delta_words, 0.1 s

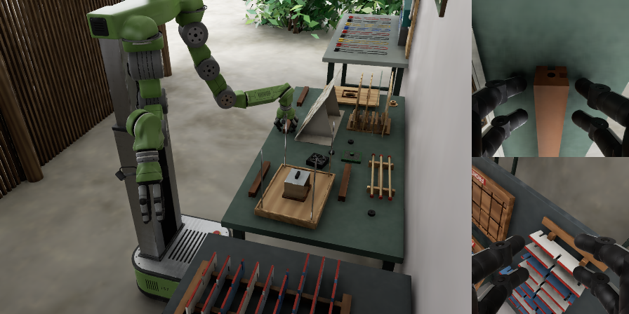R -252 734 866, 9 82 -57, -12 57 81, 46, tips 18 -31 146, 18 31 147, -18 31 147, -18 -31 147. L 231 1064 1955, 8 95 30, -96 -1 28, 45, tips 19 31 147, 18 -31 147, -18 -31 147, -18 31 147. Base. Camera 1085, -2 54 84, 100 4 0

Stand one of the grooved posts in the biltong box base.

R right 0 open 1i500500500m500500500r500500500 L down 1 tipaway 0 close 3t500497500i500503500m500503500r500497500 B500500500
